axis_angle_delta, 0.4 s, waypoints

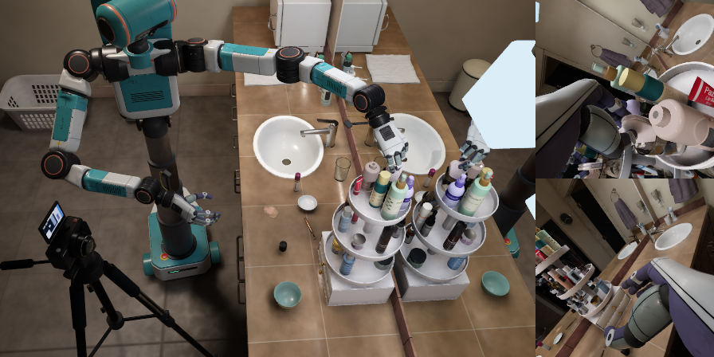R 483 166 383, -17 94 -29, 99 16 -5, 63, tips 15 8 122, 21 87 123, 4 87 123, -12 87 119, -27 88 105. L 607 714 604, 19 38 -91, -98 0 -21, 9, tips 16 -35 122, 24 -60 122, 7 -59 122, -8 -28 64, -17 -31 56. Camera 1402 93 1602, -62 18 -76, 23 97 4

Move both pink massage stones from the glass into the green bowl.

right position: 0.1 -0.1 0.0; rotation: -0.04 -0.03 -1.00 0.1; gripper: 6.4; thumb: 0.0 -0.1 0.0; index: 0.0 0.0 0.0; middle: 0.0 0.0 0.0; ring: 0.0 0.0 0.0; little: 0.0 0.0 0.0
left position: -0.5 -0.2 5.5; rotation: 0.29 -0.08 -0.95 0.1; gripper: 0.0; thumb: 0.2 -1.7 -0.7; index: -0.1 0.6 -0.2; middle: -0.1 0.9 -0.4; ring: 0.0 0.0 -0.1; little: 0.0 0.0 0.1
